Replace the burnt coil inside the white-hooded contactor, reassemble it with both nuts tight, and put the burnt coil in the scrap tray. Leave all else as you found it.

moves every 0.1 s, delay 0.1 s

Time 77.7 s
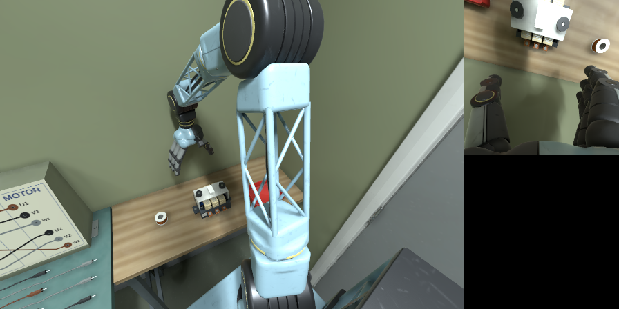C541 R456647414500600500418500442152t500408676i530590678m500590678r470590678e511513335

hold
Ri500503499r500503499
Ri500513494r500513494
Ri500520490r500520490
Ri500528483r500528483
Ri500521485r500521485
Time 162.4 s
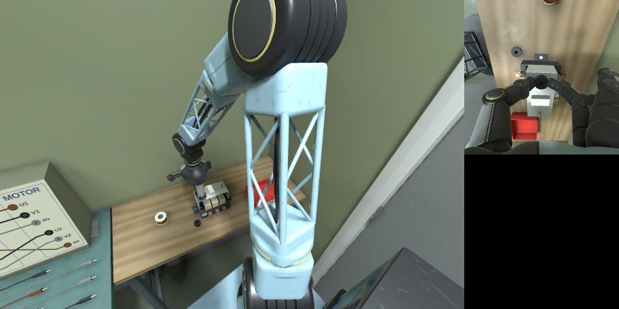C541 R463667385500600502451498587021t500477675i530610669m500521677r470610669e515510328

R501499501500452500500i500496502r500498501e516503510
R500499501500451500500i500495502r500496502
R500499501500450500500t500526488i500495503r500495503
R500499501500449500500i500494503r500495503
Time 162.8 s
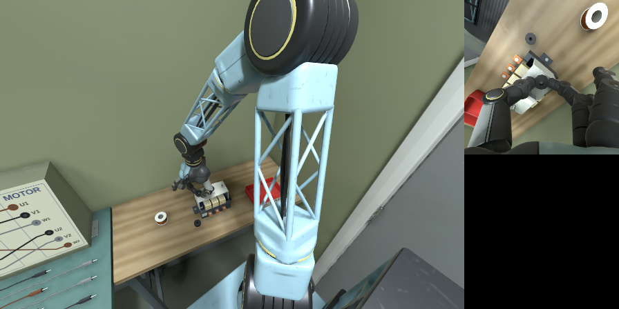C541 R463667385498600501407498538021t500477675i530602673m500521677r470606671e520511332

R500499501500449499500i500495502r500495503
R500499501500448499500e521508517
R500499501500447500500i500497501r500498501
R500499500500446500500
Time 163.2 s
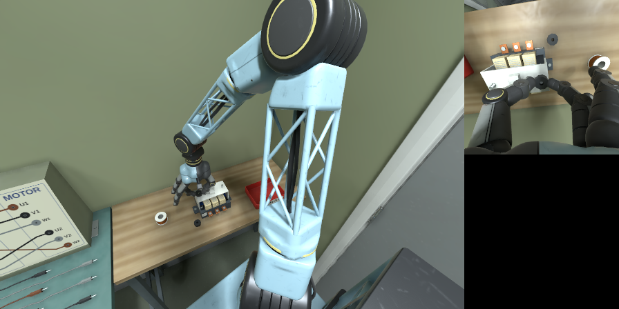C541 R464667385499600500406499467021t500477675i530596676m500521677r470601674e527514337

R500499500500446500500
R499499500500447499500
R499499500500447500500e528518524
R499500500500447500500
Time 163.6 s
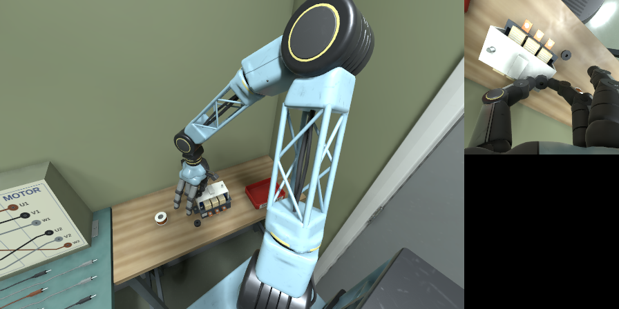C541 R464667385500600499454499411021t500477675i530595676m500521677r470600674e537519344

R499499500500447500500
R499499500500447500500
R499500499500447500500
R499500499500448500500
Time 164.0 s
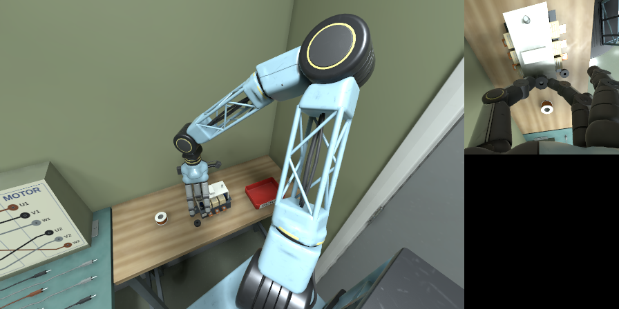C541 R464667385501600498526498403021t500477675i530595676m500521677r470600674e549527354

R499500499500455500500
R499500499500465500500e517520516
R499500499500477500500
R499500498500486500500
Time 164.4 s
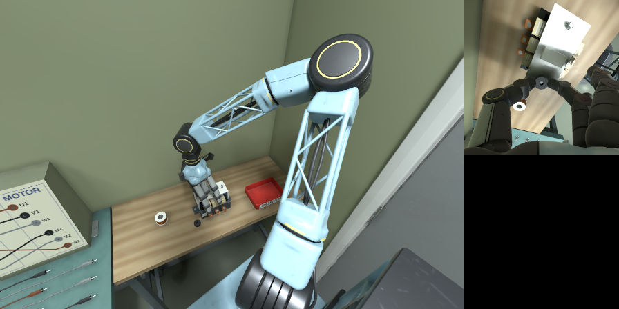C541 R464667385502600499575498433021t500477675i530595676m500521677r470600674e557536363

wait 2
Rt500525489m500462481r500499500
Rt500512496m500481493
Rt500499500m500499500r500501500
R500500499500501500500m500501500r500501500
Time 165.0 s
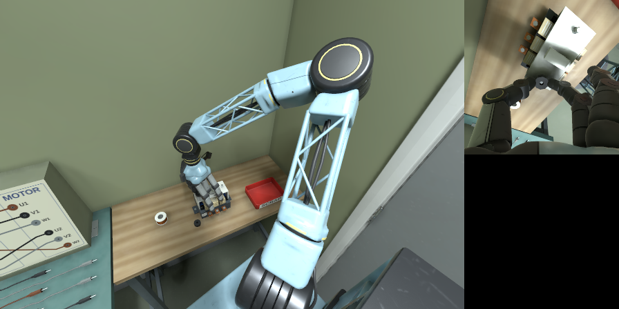C541 R463666385502600499580498440023t500476675i530595676m500522677r470600674e559538364

R500500499500502500500
R500500499500506500500t500500499
R500499499500513500500t500499500m500500499
R500499499500528500500t500495500i500504498m500505500r500503498
R499499500500543500500t500494500i500515492m500507500r500512492
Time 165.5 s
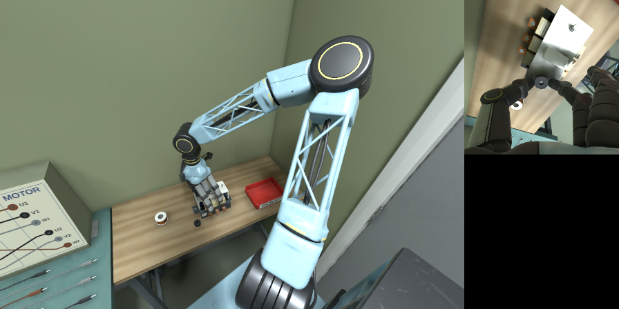C541 R464666385502600499575498433026t500474675i530595676m500523677r470600675e558537363

R500500500500552500500t500493501i500517491m500506501r500514491
R500499500500554500500t500497501i500516490r500515490e476475476
R501498500500553500500i500515489m500501500r500513490
R500497501500553500500t500501500i500512490r500509492
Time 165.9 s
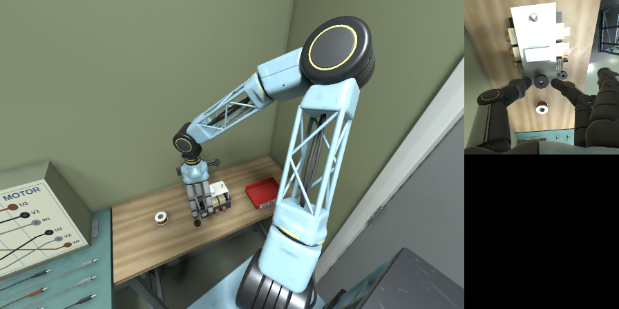C541 R463666385501600498518498402039t500468676i530611667m500529678r470614666e549527354

R500497500500553500500i500509493
R500497500500553500500r500505496
R501498500500553500500r500508493
R500499500500553500500r500505496
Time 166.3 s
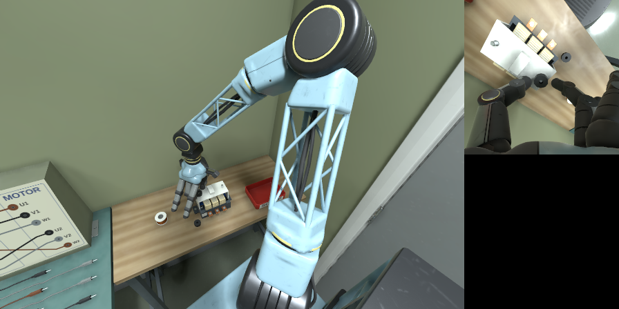C541 R464666385500600499447499415038t500468676i530625657m500530678r470619662e538518344

R500499500500553500500r500503497e478489481
R500499500500553500500
R500500500500552500500
R500501500500551500500
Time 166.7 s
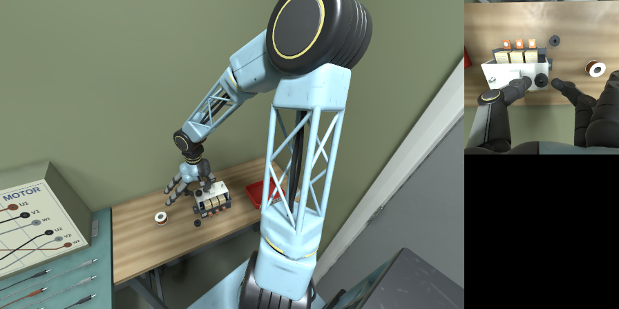C541 R464665385499600499403499474038t500468676i530625657m500530678r470624658e528513336

R500501500500549500500
R501502500500548500500
R500502500500548500500e487497493
R499503500501548500500
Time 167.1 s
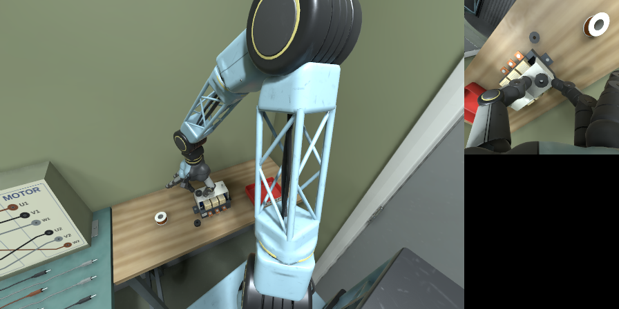C541 R464666385499600500410499543038t500468676i530625657m500530678r470624657e520511331

R500502500500548500500
R500501499500548500500
R500500500500548500500
R500500500501548500500
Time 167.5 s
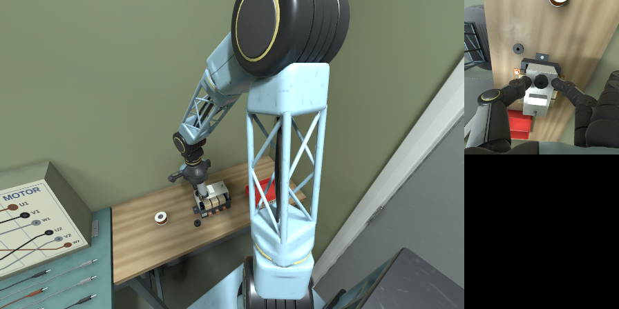C541 R464667385500600501456499590038t500468676i530625657m500530678r470624657e515510328

R500500500500547500500
R500500499500542500500e494499496
R500500500500534500500
R500500500500523500500
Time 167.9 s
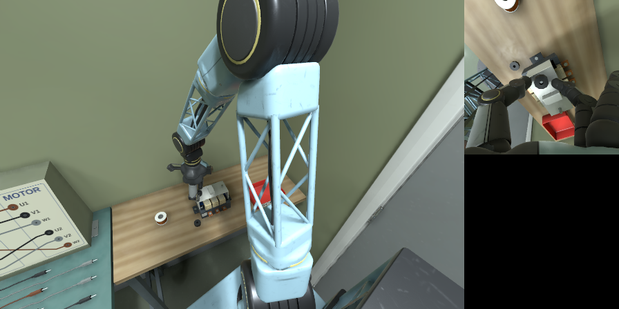C541 R464667385501600501519498598038t500468676i530625657m500530678r470624657e511510326

R499500500500513500500
R500500500500506500500
hold
hold
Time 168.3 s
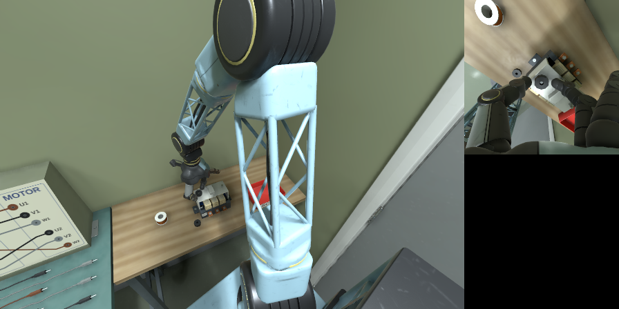C541 R463667385501600501542498591038t500468676i530625657m500530678r470624657e510510325

hold
R500501500501499500500t500504500m500497500
R500501500501499501500t500505500m500494500
Rt500505500m500496500
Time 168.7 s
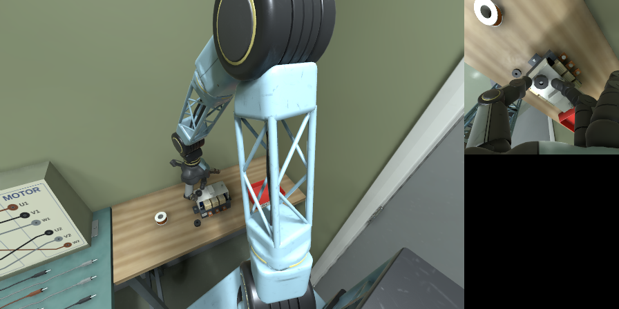C541 R463667385501600502541498591035t500470676i530625657m500528678r470624657e509510325

R501499500500499500500t500505500m500496500
Rt500505500m500496500
R500500500500497500500t500499500
R500500500500486500500t500507497m500491497r500499501
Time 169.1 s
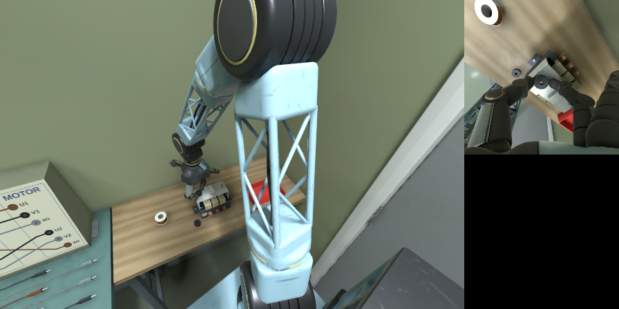C541 R464667385501600502540498591027t500474676i530625657m500524678r470624657e510509325

R500500500500473500500t500522491i500497503m500470486r500494505
R500500499500462500500t500535483i500493506m500454473r500493506
R501500500500456500500t500537481i500491507m500450468r500492506
R501499500500453500500i500492506m500449468r500492506
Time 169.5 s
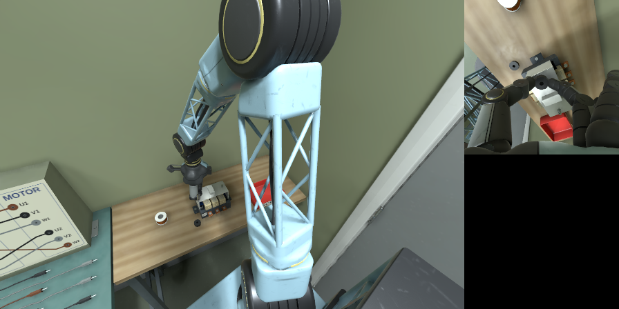C541 R464667385500600502502498600021t500477675i530620661m500521677r470619662e511510326

R500499501500453499500t500534482i500492506m500450469r500492506e513501508
R500499501500453499500t500533483i500492505m500452471r500492505
R500499501500452500500t500533484i500492505r500492505
R500499500500452500500i500492505m500453472r500492505
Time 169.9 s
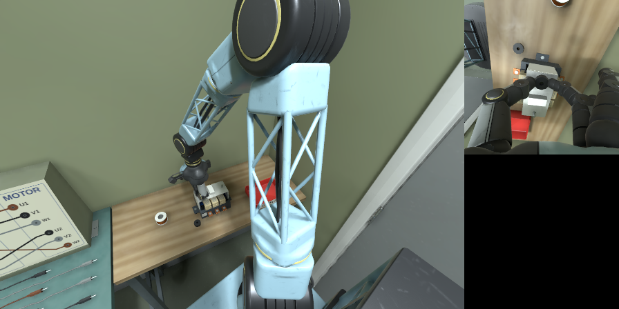C541 R463667385499600502440498580021t500477675i530609669m500521676r470609669e516510329

R500499500500452500500i500492505r500492505
R500499501500451500500t500532484i500492505r500492505e517504511
R500499501500450500500
R500499501501450500500
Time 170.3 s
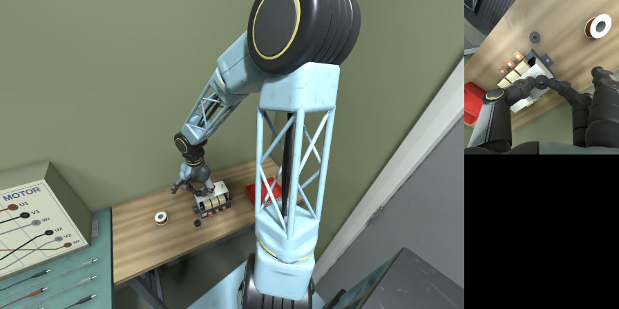C541 R464667385498600501403498524021t500477675i530600674m500521677r470600674e522512332

R500499500501449499500e521507515
R500499500500447499500
R500499500500446499500
R500499500500445500500
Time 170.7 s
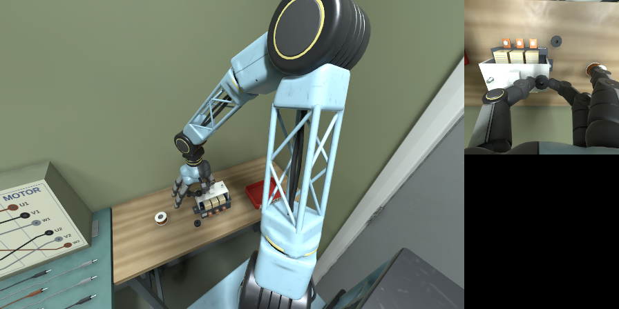C541 R464667385499600499412498453021t500477675i530599675m500521677r470598676e530515338

R500499500500444500500
R500499500500444500500
R499499500501444500500e529520524
R500499499501444500500
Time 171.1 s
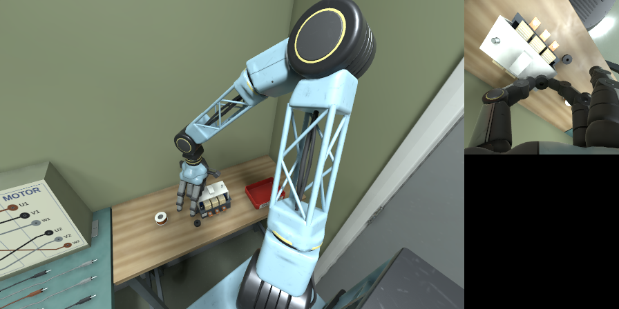C541 R464667385499600499470498405021t500477675i530599675m500521677r470598676e541521347

R500500499500444500500
R499500499500445499500
R500500499501449500500
R500500499501456500500
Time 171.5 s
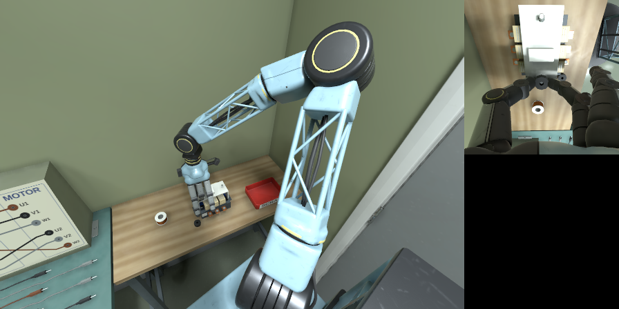C541 R464667385501600499545498411021t500477675i530598675m500521676r470598676e552531357

R500500498500466500500
R500500499500478500500
R500500498500488500500
R500500498500495500500e503505503
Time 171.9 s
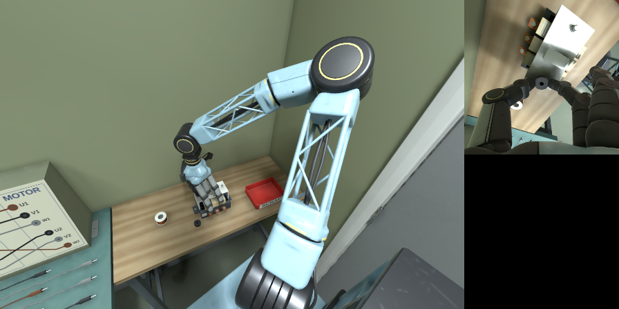C541 R464667385501600499578499438021t500477675i530598675m500521676r470598676e559538363

hold
hold
hold
Rt500522491m500468485
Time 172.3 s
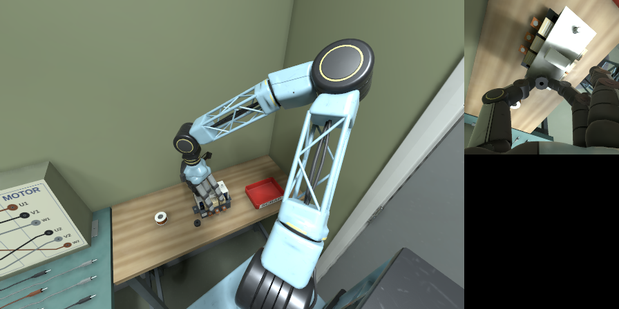C541 R464667385501600499580499440021t500477675i530598675m500521676r470598676e560539364

Rt500505499m500492498
R500500499500501500500t500499500m500500501
R500500499500502500500m500501500
R500500499500506500500t500500499
R500500499500513500500t500500499m500500499
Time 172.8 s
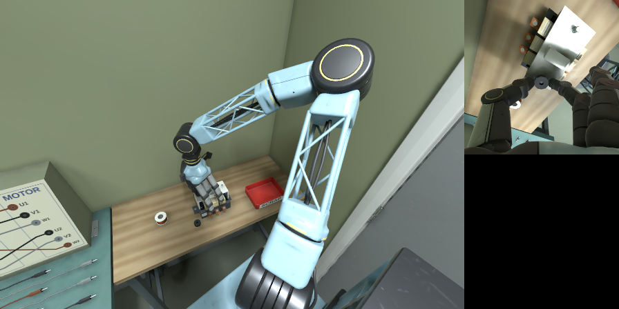C541 R464666385501600499579499439026t500474675i530598675m500523677r470598676e559539364

R500500499500528500500t500497499m500503499
R500499500500543500500t500497500
R500499500500553500500t500497500m500503500
R500499501500556500500
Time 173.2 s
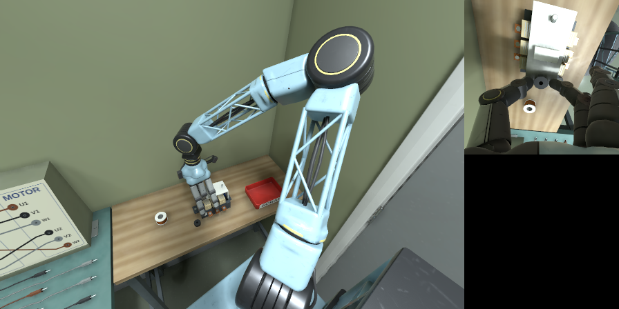C541 R464666385501600499545499411031t500472675i530599675m500526676r470598676e554533359

R500498500500556501500t500499500e475475474
R500496501500556501500i500510494m500501501r500510494
R501496500500556501500t500499501i500518489m500502501r500515491
R500497500499556500500t500498501i500519487m500502501r500516490
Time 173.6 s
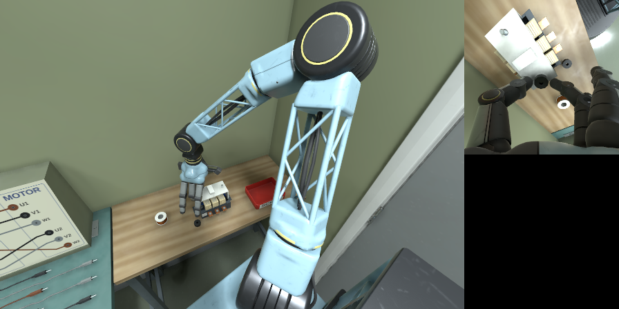C541 R463666385499600499468499405033t500470675i530603673m500527677r470603673e544522349

R500498500499556500500i500515489m500502501r500515490
R500499501500556500500i500509492r500512491
R500500500500555500500i500509492r500508493
R500500499500554500500i500505496r500505495e479491483
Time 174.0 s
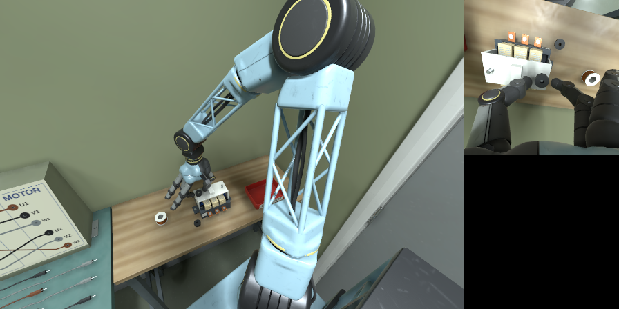C541 R463665385498600500410499455037t500469676i530619662m500529678r470621661e532515339

R501500500500552501500i500505496r500503497
R501501500500551501500i500504496
R500502500499550500500i500502498
R499503500499549500500i500502498
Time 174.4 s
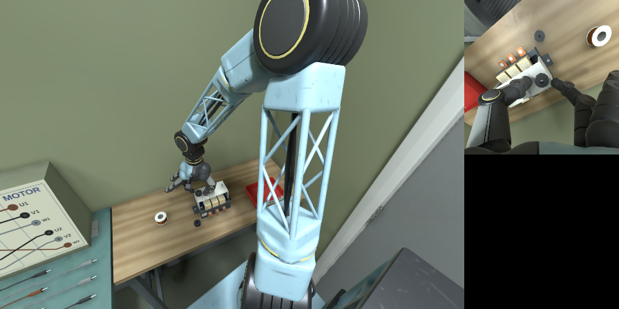C541 R464666385498600501404498527037t500469676i530623659m500529678r470624657e524512332

R500502500500549500500i500504497
R500501499500549500500
R500501499500548500500i500502498
R500501501500547500500e491499495
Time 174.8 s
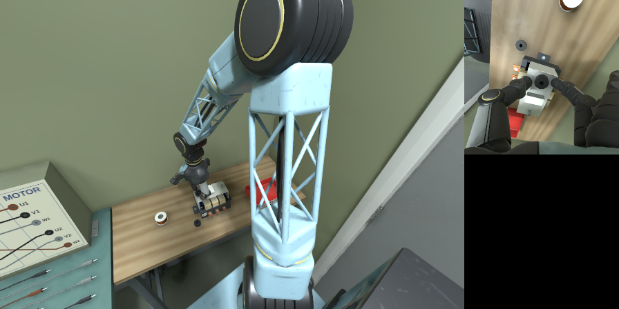C541 R464667385499600502443498582037t500469676i530625657m500529678r470624657e517510329

R500500500500547501500
R500499500500543501500
R500500500500538500500
R500500500500528500500
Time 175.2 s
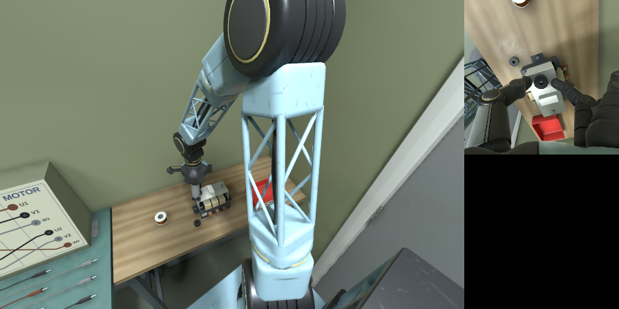C541 R464666385499600502502498600037t500469676i530625656m500529678r470624657e513510326

R500501500500518500500
R500500499500509500500
hold
R500500500
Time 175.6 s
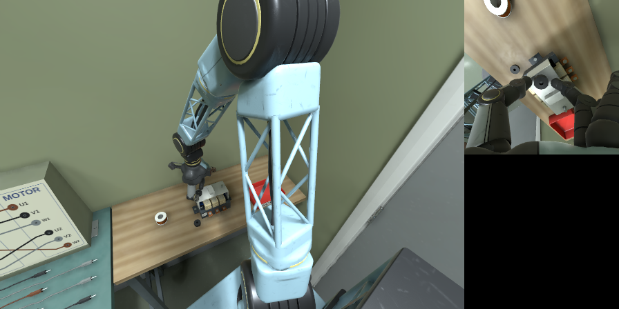C541 R463667385500600502525498597037t500469676i530625656m500529678r470624657e511510325

R501500500500500500500
hold
Rt500502500m500498500
Rt500505500m500495500
Rm500495500
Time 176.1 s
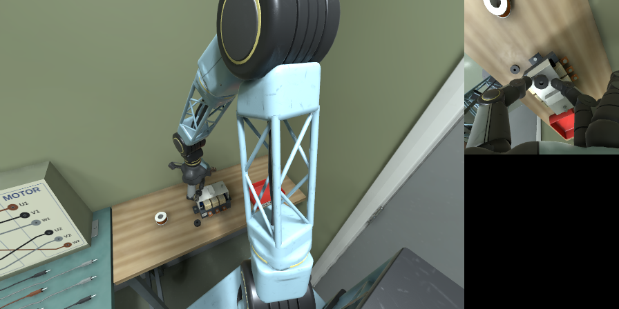C541 R464667385500600502526498597036t500469676i530625656m500529678r470624657e511509325

R500500500499499500500t500505500m500495500
Rt500505500m500495500
R500500500500499500500t500508498i500498502m500487496r500499501
R499500500500496500500t500522491i500494505m500466484r500494505
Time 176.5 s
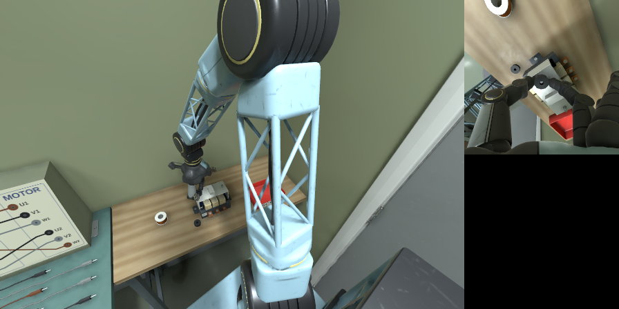C541 R464667385500600501525499597026t500474676i530625656m500524678r470624657e511510326

R500500500500485500500t500533483i500493506m500451470r500493506
R500500500500472500500t500529486i500493506m500456475r500492506
R500499500501461500500t500527488i500492506m500459478r500492506
R500499500500456500500t500525489i500492506m500461480r500492506
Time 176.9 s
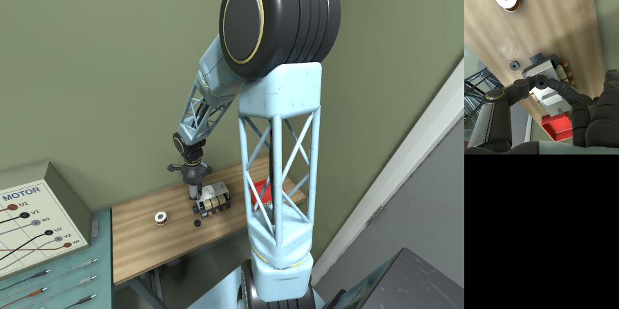C541 R464667385500600501505499600021t500477675i530619662m500521677r470618663e512510326

R500499500500453500500i500492506m500462481r500492505e514502508
R500499500500452500500t500524490i500492505r500492505
R500499500500451500500i500493505m500463482r500492505
R500499500500451500500r500492505
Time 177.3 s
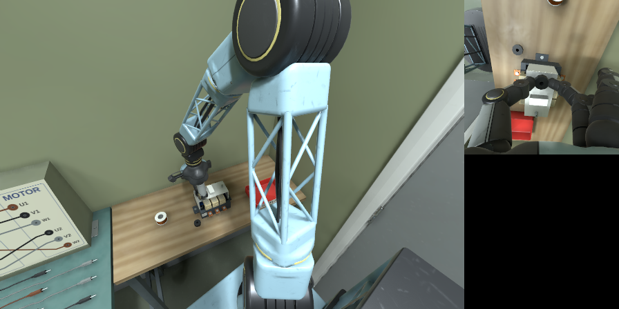C541 R464667385499600501445498583021t500477675i530609669m500521677r470608669e516510329

R500499500500451500500t500523490i500496502m500464482r500492504
R500499500500450500500t500523491i500502499r500494503e518504512
R500499500500449500500i500502498m500465483r500495502
R500499500500449500500i500499500r500496502
